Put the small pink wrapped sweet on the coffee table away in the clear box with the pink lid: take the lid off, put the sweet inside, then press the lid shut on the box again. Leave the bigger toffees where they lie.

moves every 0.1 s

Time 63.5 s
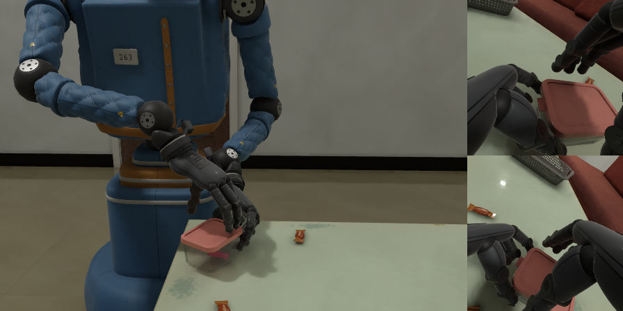C516 R489584445507599508585498447096t516489622i529601625m506604624r482604621e394522478 L496601446457560432412491548047t516498625i527413624m506455563r486457557e523551560

R464475505t501499500i500503499m500502500r500501500e457493490 L525489480500490500500e501505484
R457480507m500501500e453492493 L533494472500486500500e498507476
R455481507t500499500m500501500r500501500 L537497469500484500500e496507471
R455481507i500503499m500501500r500501500 L538498469500484500500e500505467
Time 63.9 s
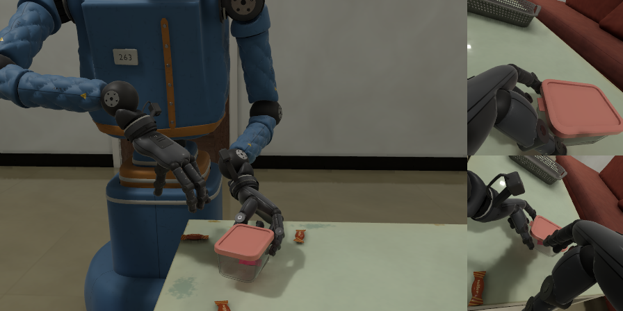C516 R470576447507599508585498447096t517489622i529604624m506606624r482605621e374519475 L511600434472560425405491528047t516498625i527413624m506455563r486457557e523554552

R456481507t500498499r500501500 L537499470500485500500e503504465
R461483506i500502499m500501500r500501500 L531503475500488500500e499503469
R466485506 L521509482500491500500e494503477
R474488504 L510512491
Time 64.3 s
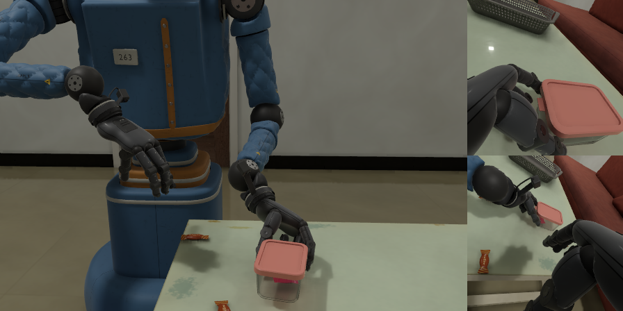C516 R454569449507599508585498447096t517487622i529602625m506606625r482607621e356515477 L524603424484560422401491512047t516498625i527413624m506455563r486457557e523555540

R483492503 L503511498
R492496502 L500506501
L500503502
hold
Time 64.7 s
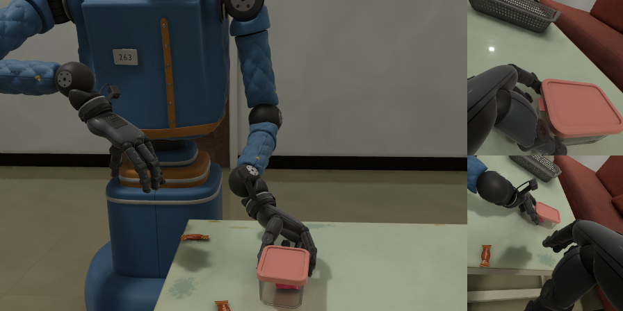C516 R451568449507599508585498447096t517487622i529602625m506607625r482607621e352514478 L524605424485560421401491512047t516498625i527413624m506455563r486457557e521555538

hold
hold
R500498501
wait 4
L500499500500500500500
hold
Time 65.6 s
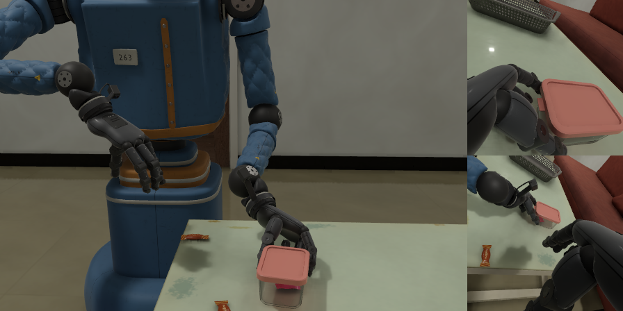C516 R451568449507599508585498447096t517487622i529602625m506607625r482607621e352514478 L524605424485560421401492512047t516498625i527413624m506455563r486457557e521555538

L500499501
hold
R500499501
hold
Lt503480501i498527496
Lt501493501i499510500
Lt500501500i500500501
Lt500501500i500499501
